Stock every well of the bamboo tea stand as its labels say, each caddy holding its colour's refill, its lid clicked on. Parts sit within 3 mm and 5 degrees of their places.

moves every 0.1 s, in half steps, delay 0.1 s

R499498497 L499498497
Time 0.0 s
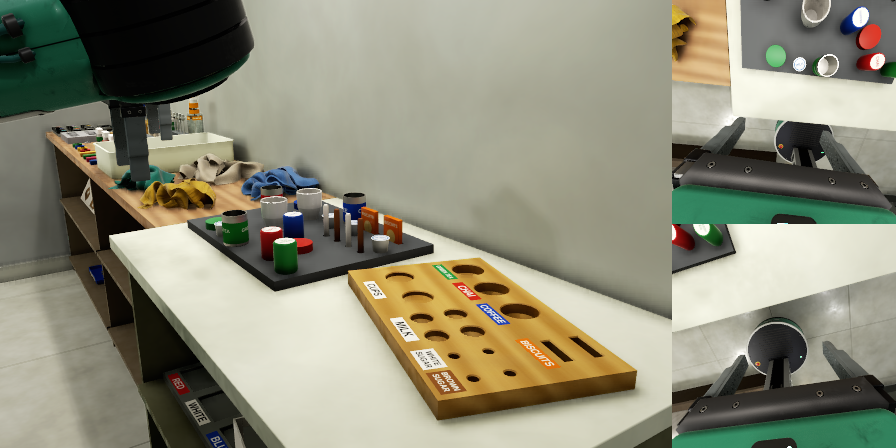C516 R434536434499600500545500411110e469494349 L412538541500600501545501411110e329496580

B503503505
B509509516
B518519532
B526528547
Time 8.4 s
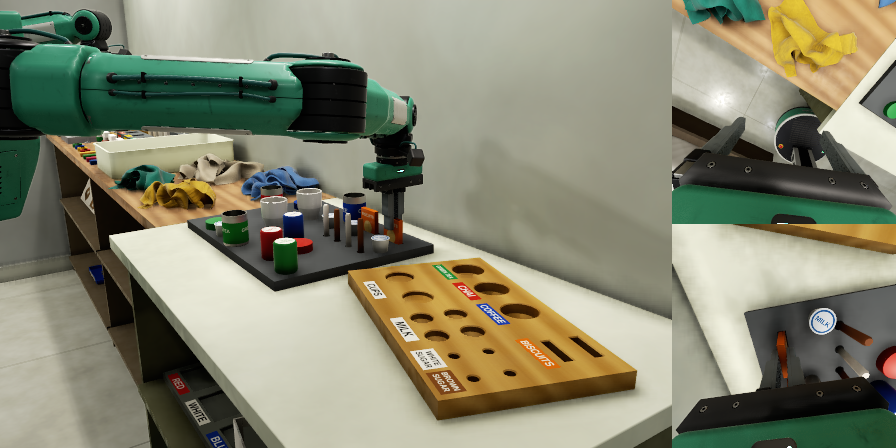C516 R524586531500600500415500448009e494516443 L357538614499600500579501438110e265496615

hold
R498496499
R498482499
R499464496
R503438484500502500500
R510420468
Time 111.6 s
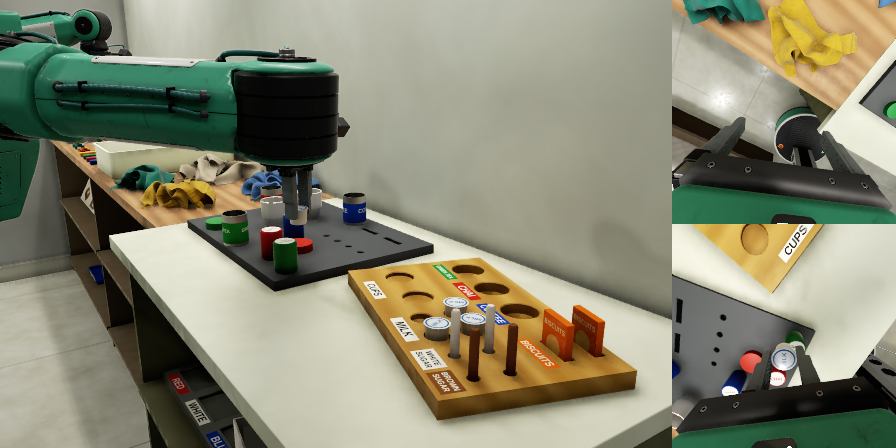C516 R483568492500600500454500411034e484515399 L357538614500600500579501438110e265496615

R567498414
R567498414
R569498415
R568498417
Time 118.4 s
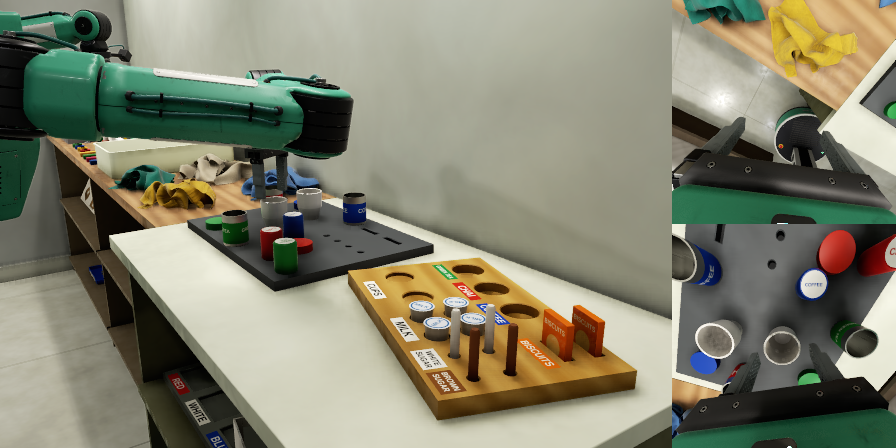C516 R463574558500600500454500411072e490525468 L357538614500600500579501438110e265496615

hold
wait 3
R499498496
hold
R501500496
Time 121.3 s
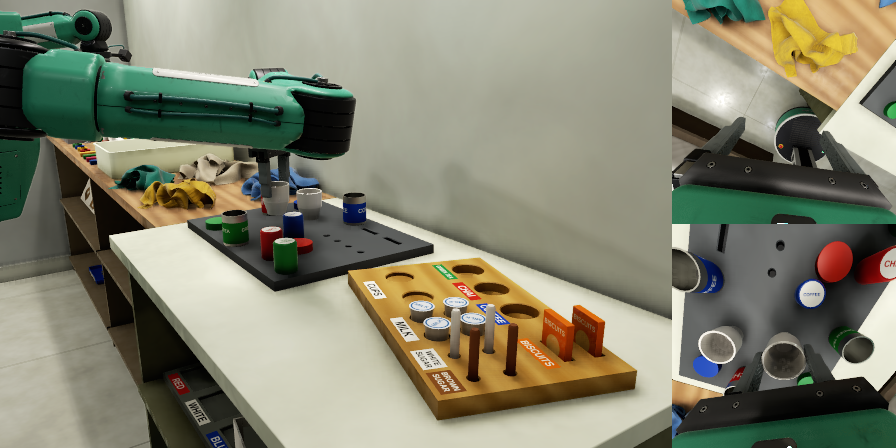C516 R466571554500600500454500411057e491523464 L357538614500600500579501438110e265496615

R554460410e514474410
R557474405
R558486403
R558494403
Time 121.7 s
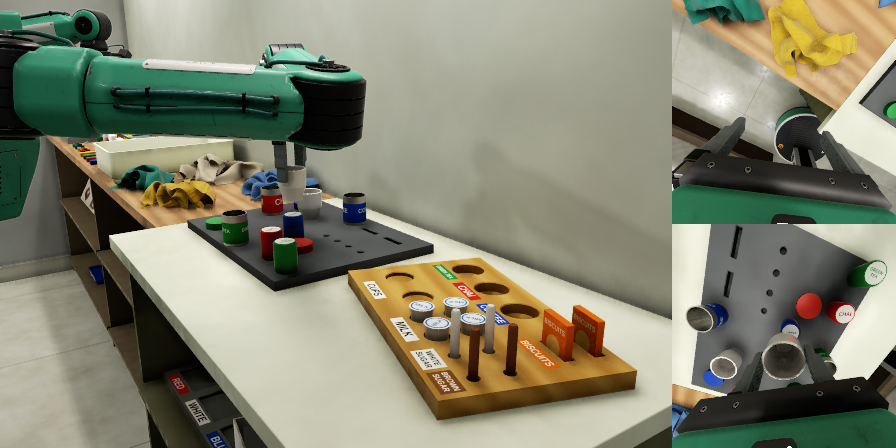C516 R477561537500600500454501411057e494518446 L357538614500600500579501438110e265495615

R558498403
R558500403
R558498403
R558498403
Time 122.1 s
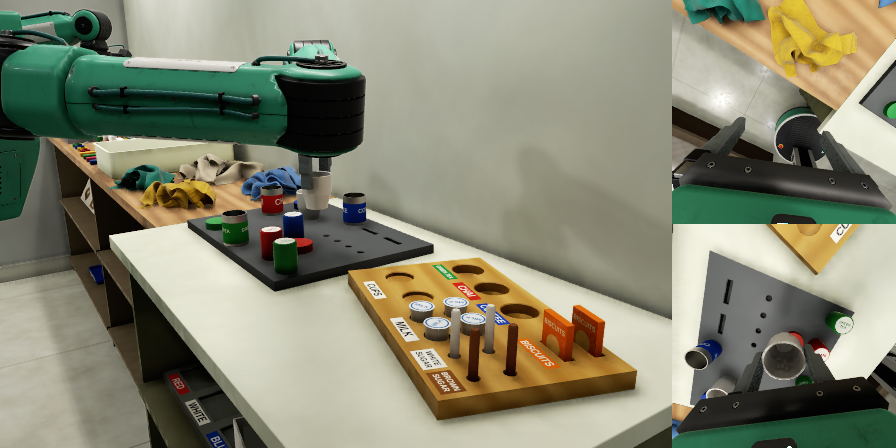C516 R490561516500600500454500411057e492517424 L357538614500600500579501438110e265495615

R557498405
R557498405
R557498405
R558498403
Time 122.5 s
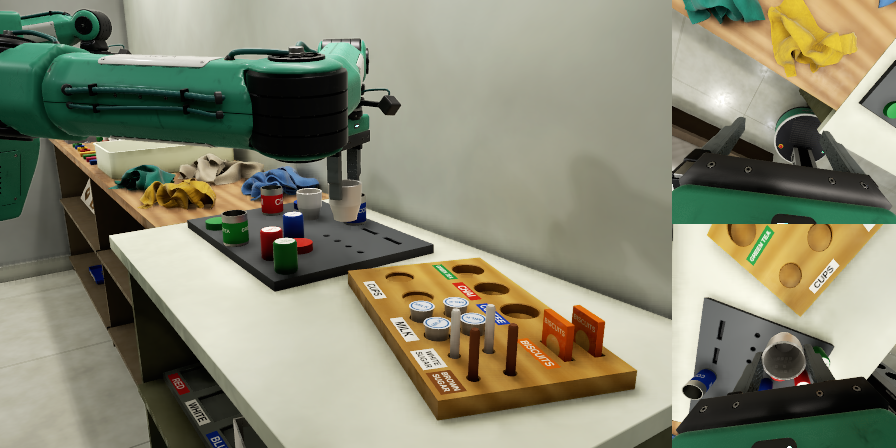C516 R502561496500600500454500411057e486514404 L357538614500600500579501438110e265495615

R557500405
R557504405
R555514406
R554526410
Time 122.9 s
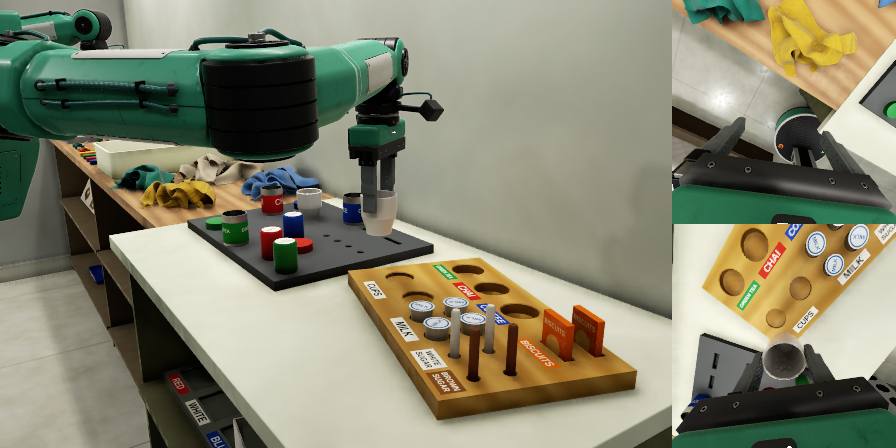C516 R515562476500600500454500411057e479511390 L357538614499600500579501438110e265495615

R546544422
R536556438
R522550465
R507536485
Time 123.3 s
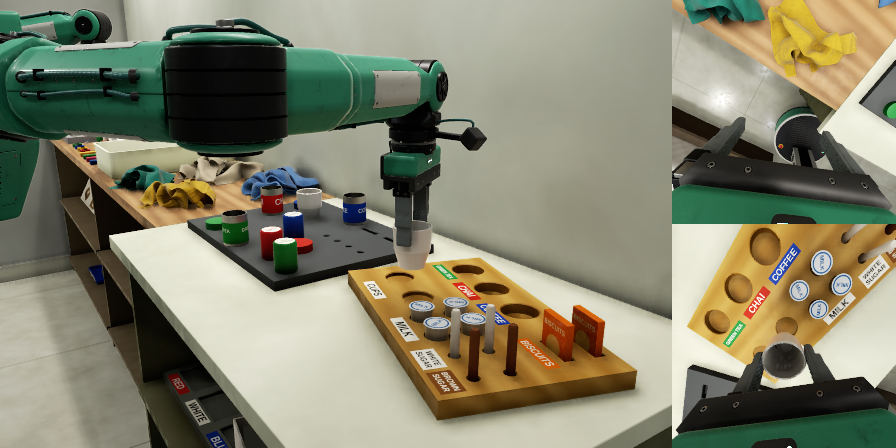C516 R525571459500600500454500411057e473509382 L357538614499600501579501438110e265495615

R499518497
R498504499
hold
hold
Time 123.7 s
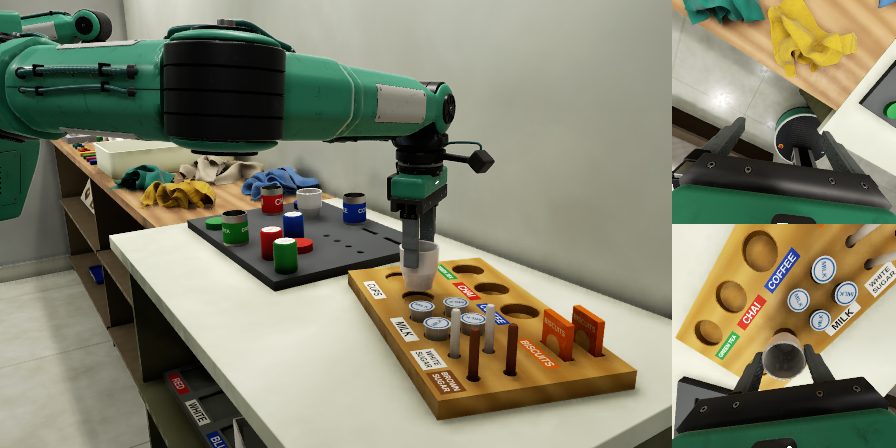C516 R527576457500600500454500411057e473509382 L357538614499600500579501438110e266495615

hold
hold
R495496503
hold
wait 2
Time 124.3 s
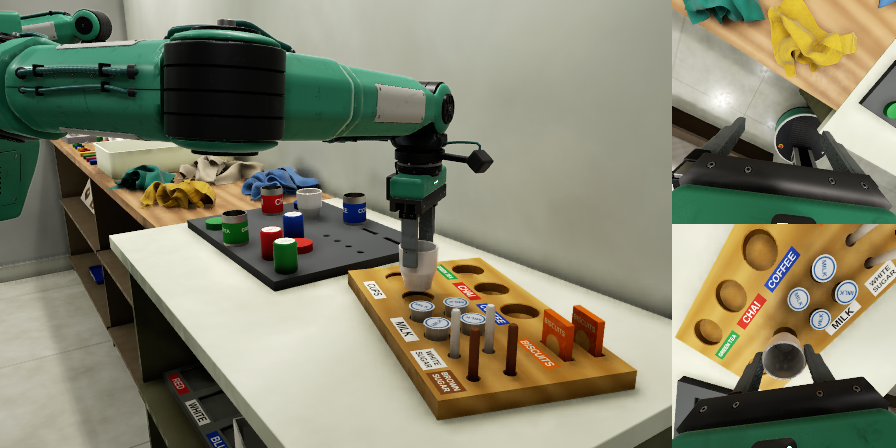C516 R527576458500600500454500411057e473509382 L357538614499600501579501438110e266495615

R496508499
R496518499
R496522499
R498518499
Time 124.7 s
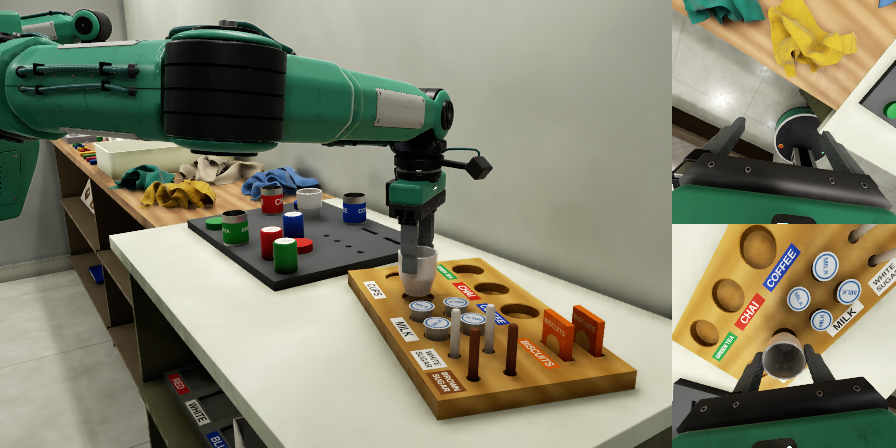C516 R526579458500600500454500411057e473509382 L357538614499600501579501438110e266495615

R498512499
R498506499
hold
hold
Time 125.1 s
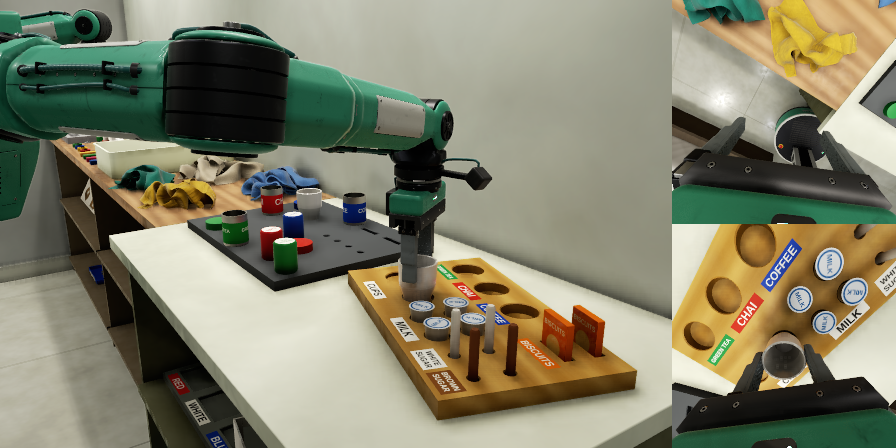C516 R526582457500600500454500411057e474510382 L357538614499600501579501438110e266495615

hold
R498498499500500500510
R498498499500500500509
hold
hold
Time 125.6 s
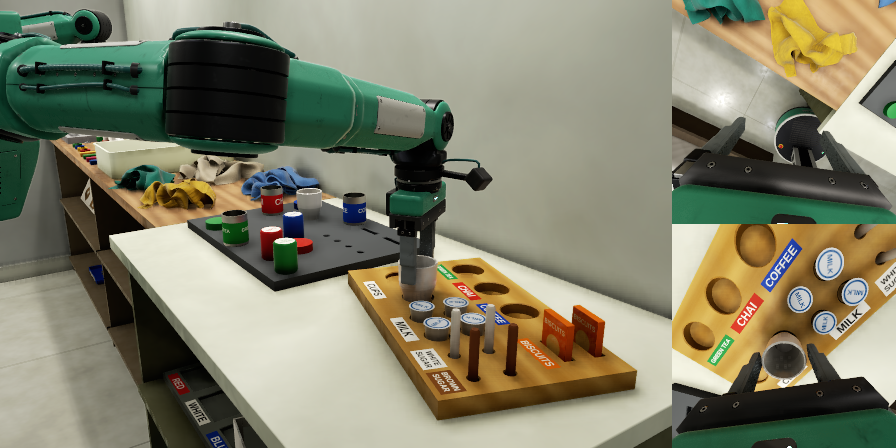C516 R526582457500600500454500411066e474510382 L357538614499600501579501438110e266495615

R496490501
R496476501
R498458499
R498444499
R490446518
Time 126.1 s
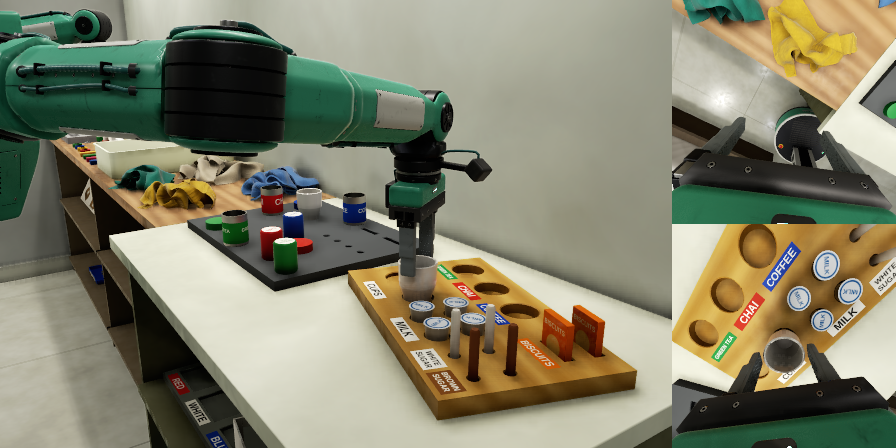C516 R526578458500600500454500411066e473509382 L357538614499600501579501438110e266495615

R479462546
R470478574
R465486592
R460492601500500500506e540516565 Le500500500
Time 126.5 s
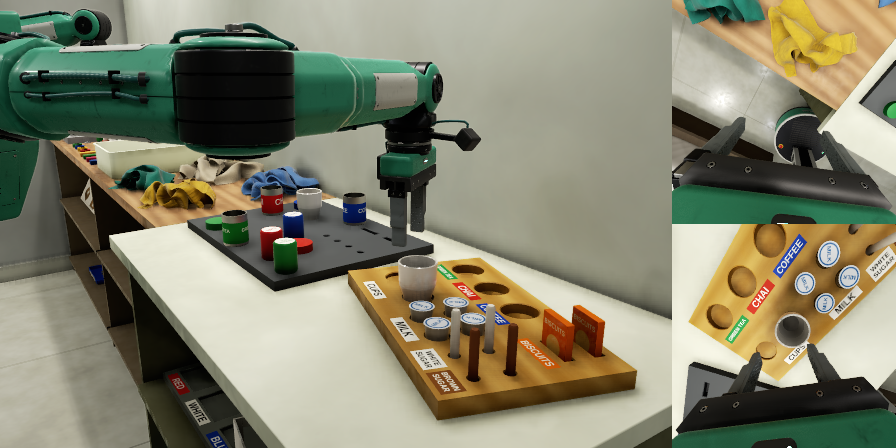C516 R523570466500600500454500411066e476511386 L357538614499600501579501438110e266495615

R459494602
R459494602
R457498602
R459498602
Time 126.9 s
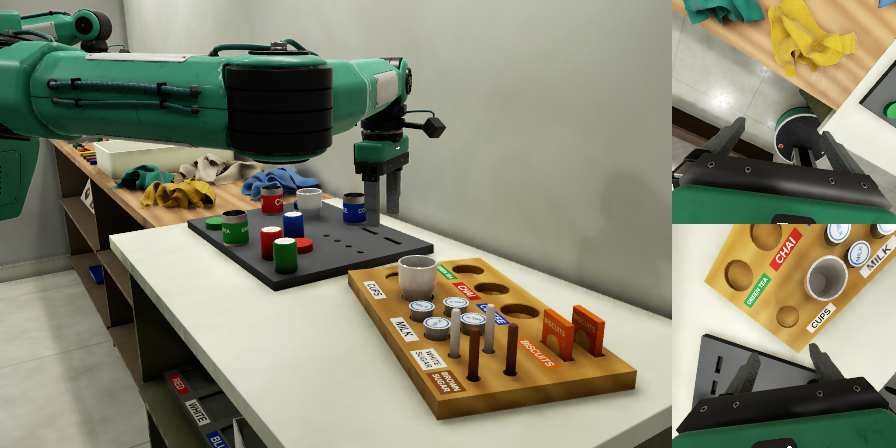C516 R515569488500600500454500411072e484514400 L357538614499600501579501438110e266495615

R459498602
R459498602e527510593
R460498601
R460498601
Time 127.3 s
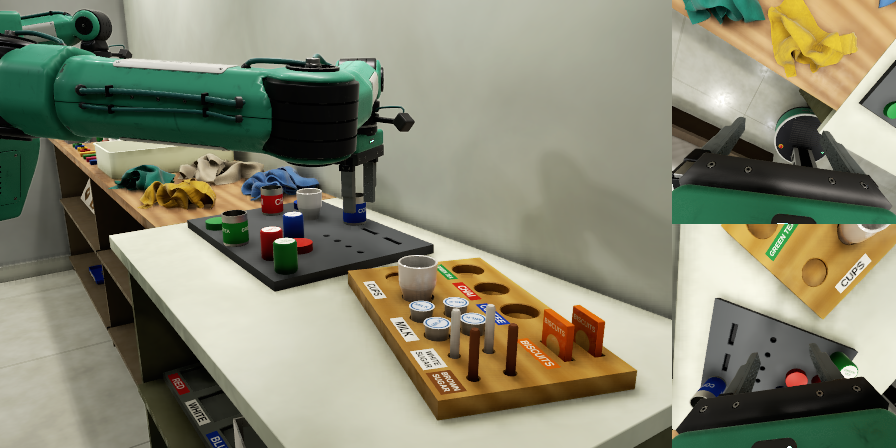C516 R506569510500600500454500411072e491518418 L357538614499600501579501438110e265495615

R460498601
R459496602
R459498602
R460498601
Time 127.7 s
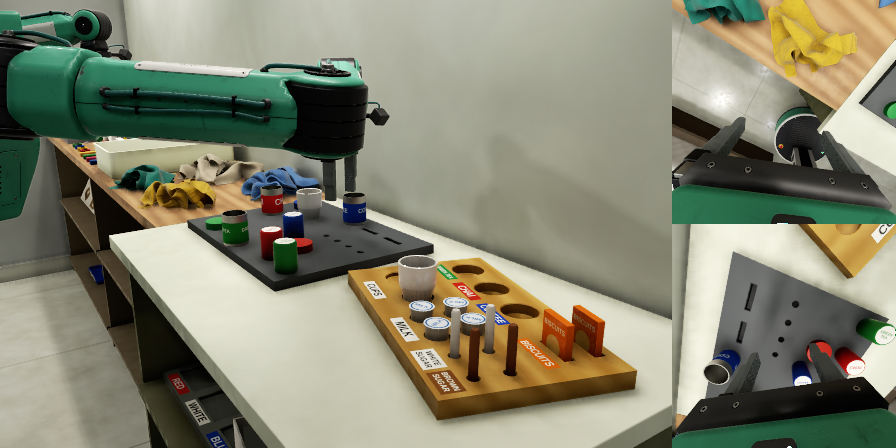C516 R498569532500600500454500411072e494520439 L357538614499600501579501438110e265495615

R460498601
R460500601
R460502601
R463506597
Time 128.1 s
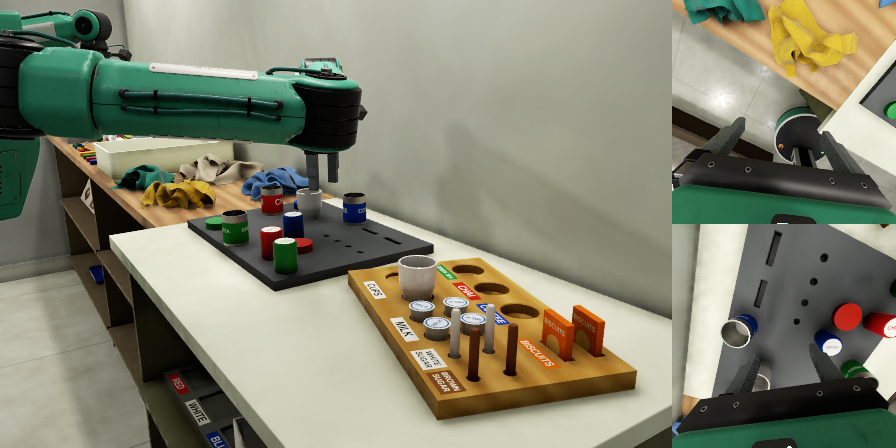C516 R490569554500600500454500411072e492521461 L357538614499600501579501438110e265495615

R465510592
R471516573
R481520546
R491516520
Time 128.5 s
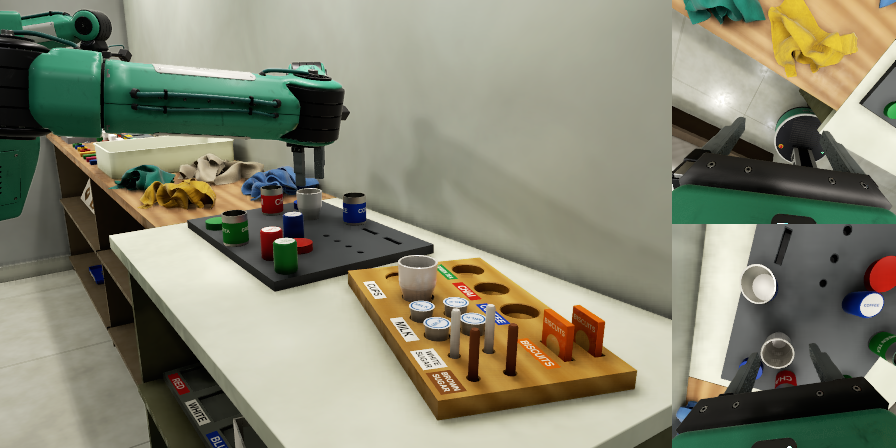C516 R482571573500600500454500411072e486522480 L357538614499600500579501438110e265495615

R497506503
hold
hold
hold
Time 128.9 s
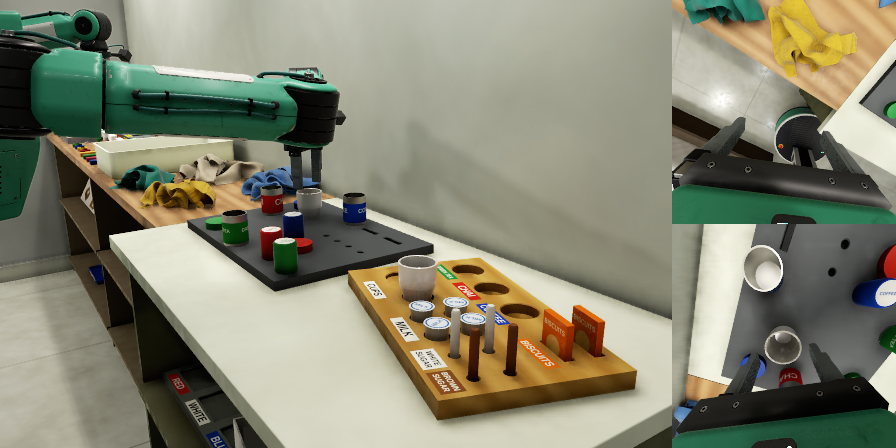C516 R481574576500600500454500411072e485523483 L357538614500600500579501438110e265495615

hold
hold
R501500496
hold
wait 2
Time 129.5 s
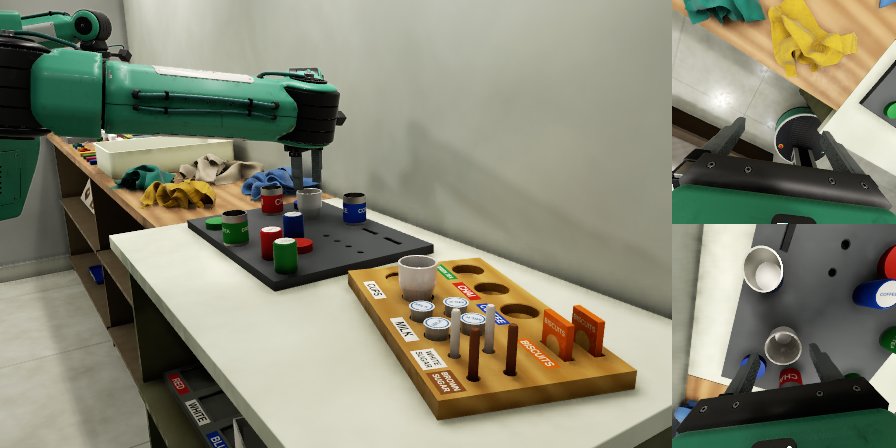C516 R481574576500600500454500411072e485523483 L357538614500600500579501438110e265495615

R501508498
R503520499
R503534499
R503538499
R501528498
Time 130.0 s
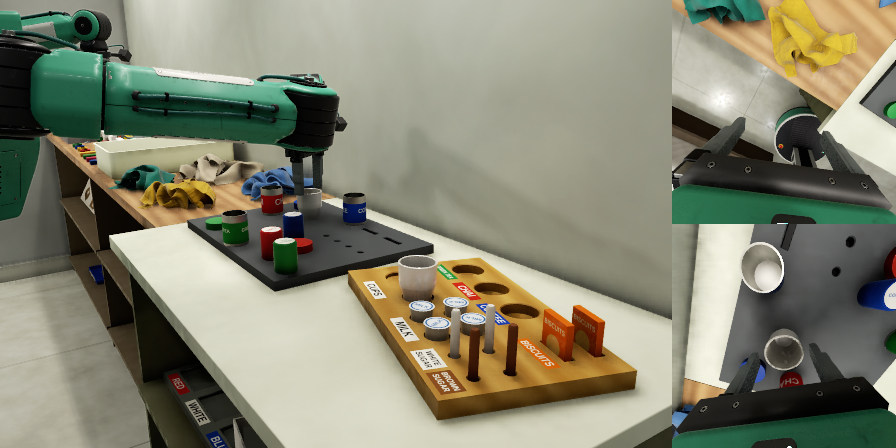C516 R482578576500600500454500411072e485525483 L357538614500600500579501438110e265495615

R499510497
hold
R499498497500500500481
hold
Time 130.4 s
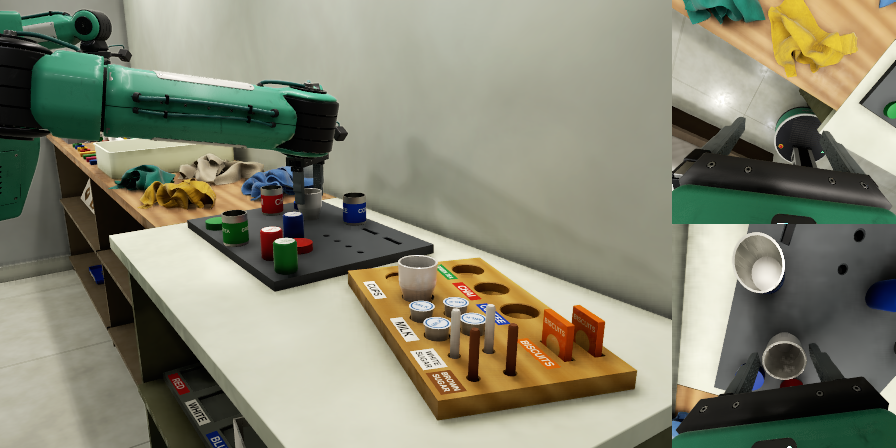C516 R482582576500600500454500411072e484527483 L357538614500600500579501438110e265495615

hold
hold
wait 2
R499482497
R501466492
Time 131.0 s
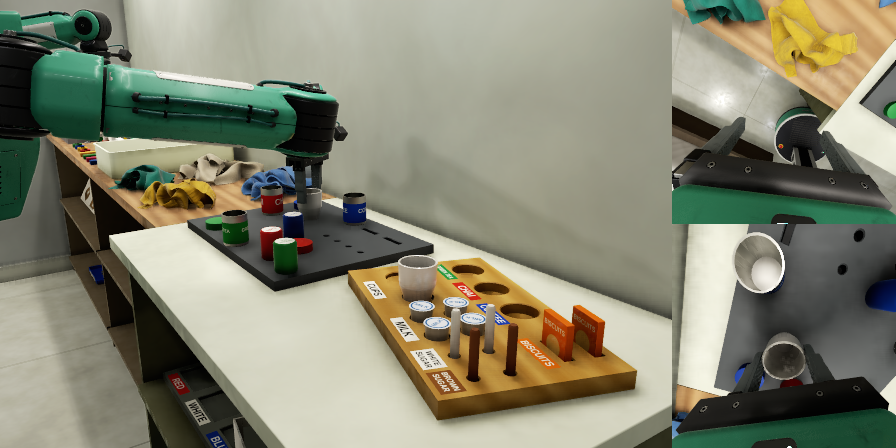C516 R482582576500600500454500411057e484527483 L357538614500600500579501438110e265495615

R511450472
R521448448
R532460420e529476429
R538480401e529486408
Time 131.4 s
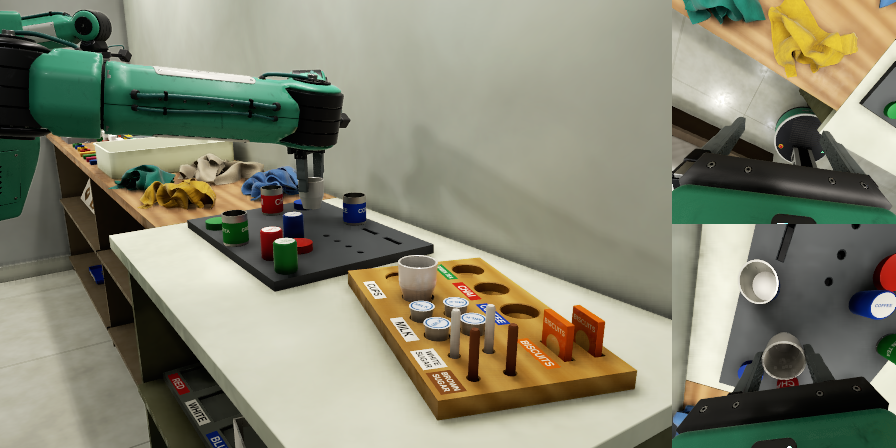C516 R484573571500600500454500411057e487523477 L357539614500600500579501438110e265495615

R543494392
R543498390
R543500392
R542498394
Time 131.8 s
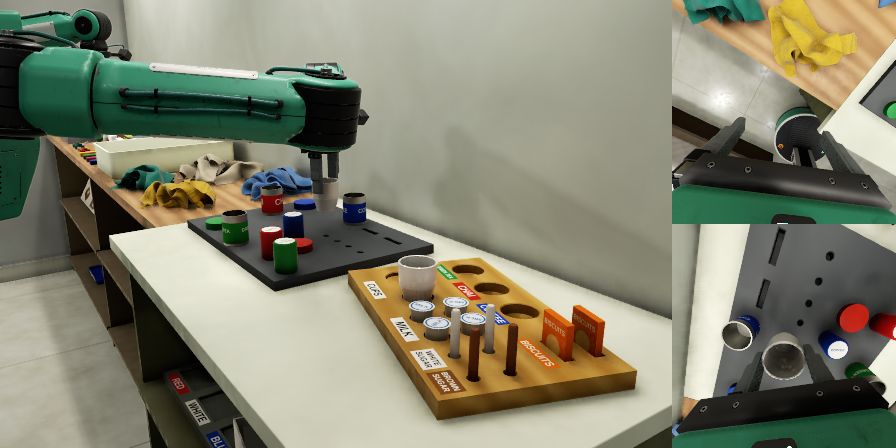C516 R493571549500600500454500411057e493521456 L357538614500600500579501438110e265495615

R542498394
R543498392
R543498392
R542498394
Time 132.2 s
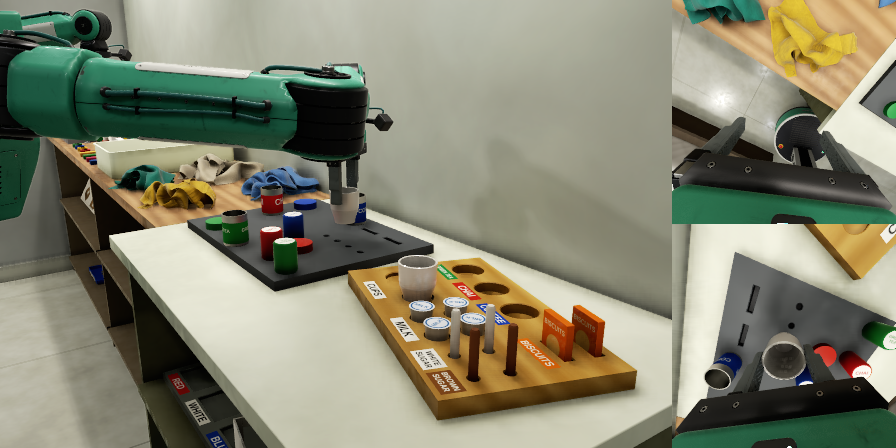C516 R502571527500600500454500411057e493520434 L357538614500600500579501438110e265495615

R542498394
R542498394
R540500393
R540502395
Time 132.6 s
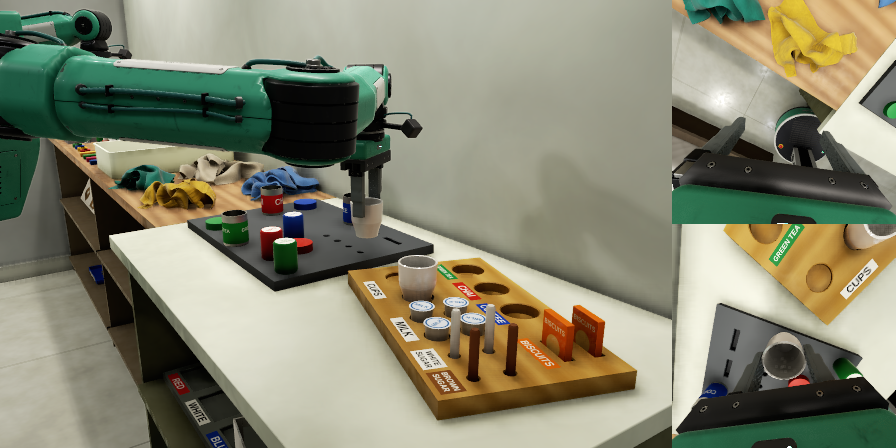C516 R512571504500600500454500411057e489518413 L357538614499600500579501438110e265495615

R538508399
R535512408
R525518434
R514518462
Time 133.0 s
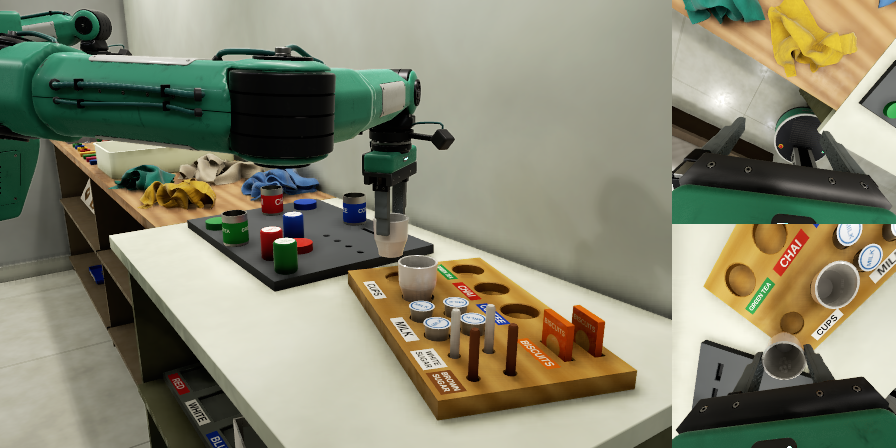C516 R520573483500600500454500411057e483515397 L357538614499600501579501438110e265495615

R505512485
hold
hold
hold
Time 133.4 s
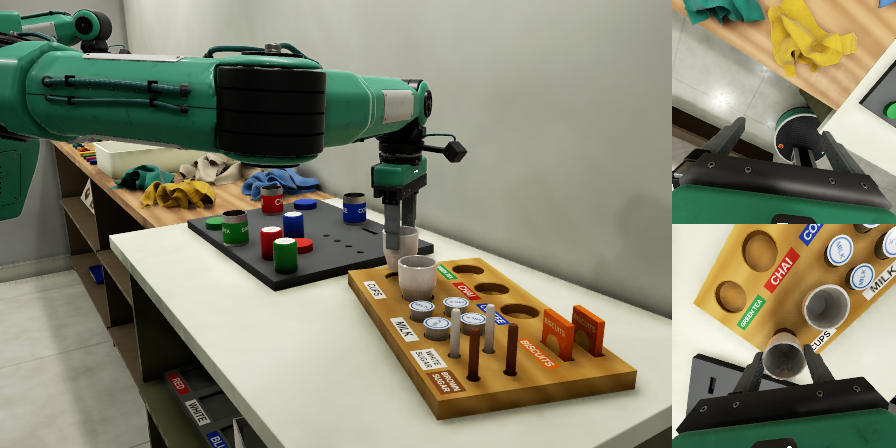C516 R522576478500600500454500411057e481514394 L357538614499600500579501438110e265495615

R498496499
hold
R497496501
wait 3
R496508499
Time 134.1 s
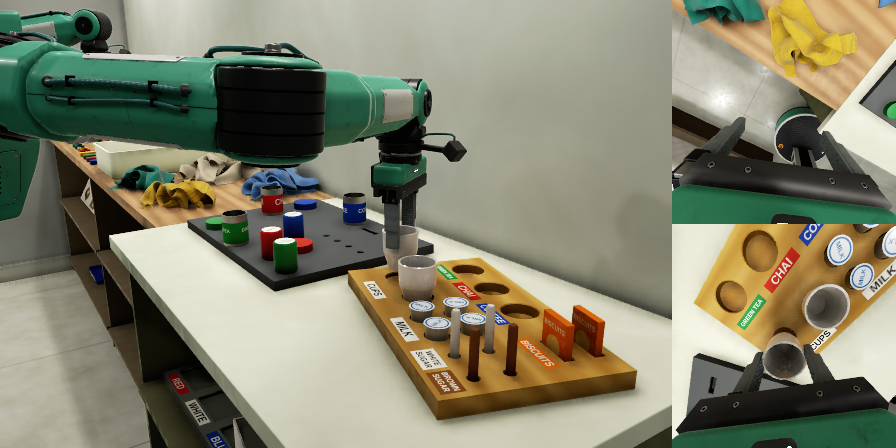C516 R522576478500600500454500411057e482514394 L357538614499600501579501438110e265495615

R494520498
R496522499
R498518499
R498512499
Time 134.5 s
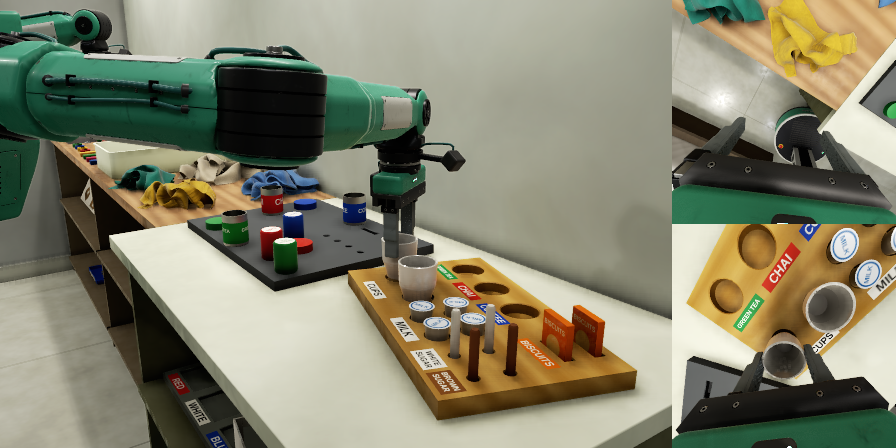C516 R522580478500600500454500411057e482515394 L357538614499600501579501438110e265495615

R497506501
R497502501
hold
hold
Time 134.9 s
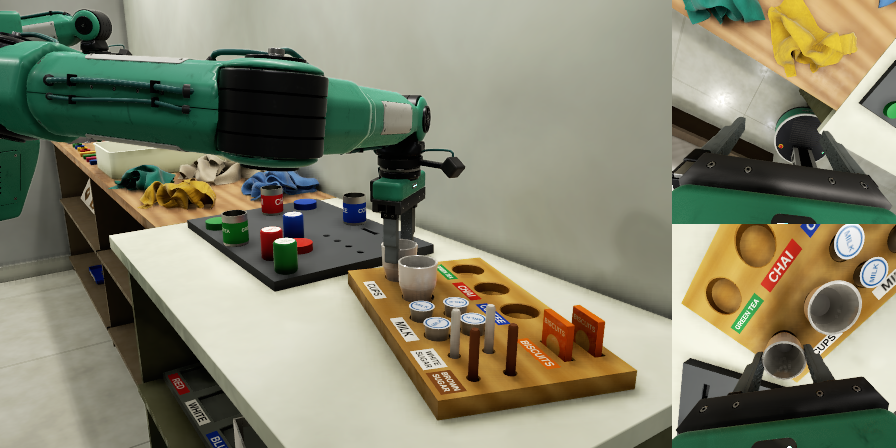C516 R522582478500600500454500411057e482515395 L357538614499600501579501438110e265495615

R498498499501500498510
R498498499501500498509
R498498499500500500500
hold
R498494499
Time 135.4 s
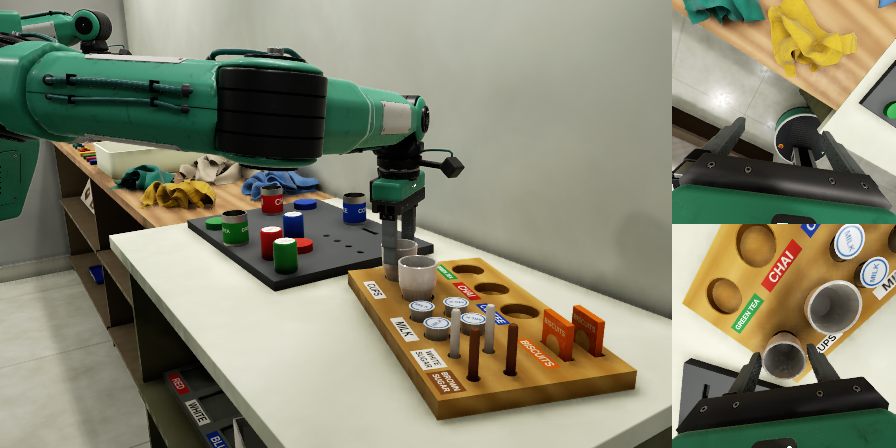C516 R522582478500600500454500411066e482515395 L357538614499600501579501438110e265495615

R496482499
R496468499
R487456502
R473450506
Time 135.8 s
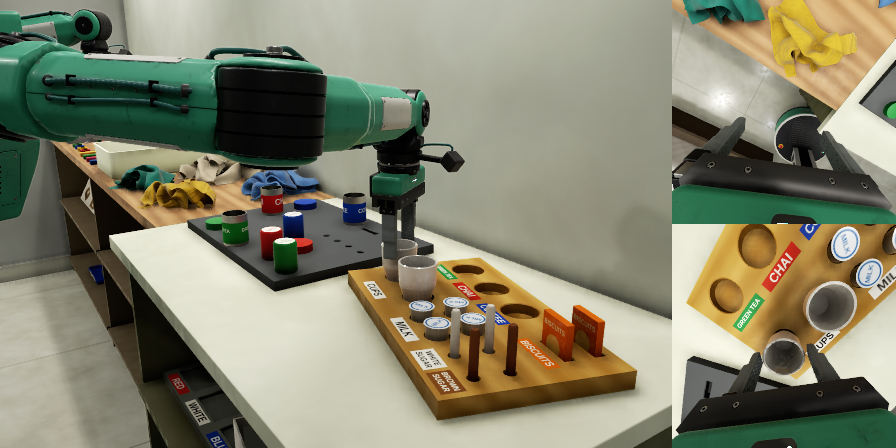C516 R522579478500600500454500411066e481515394 L357538614499600500579501438110e265495615

R443458513
R416474521
R399490527
R394498529500500500489
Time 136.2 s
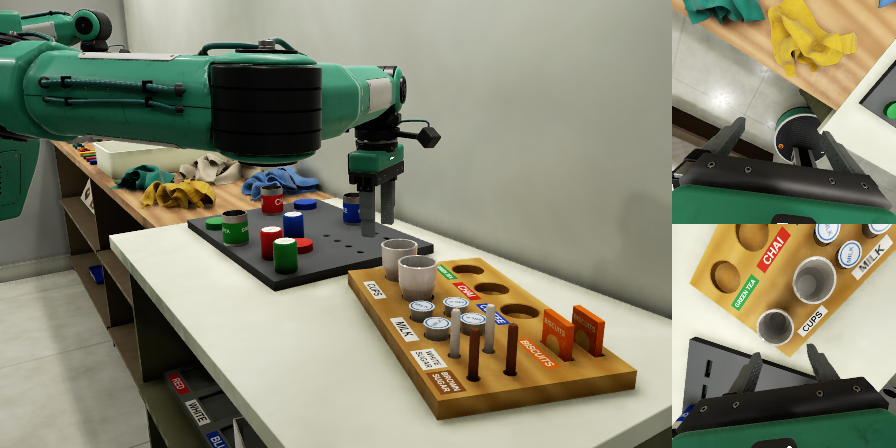C516 R511571481501600500454500411066e481513393 L357538614499600501579501438110e265495615

R394502531
R394504531e513502519
R399510529
R410514526
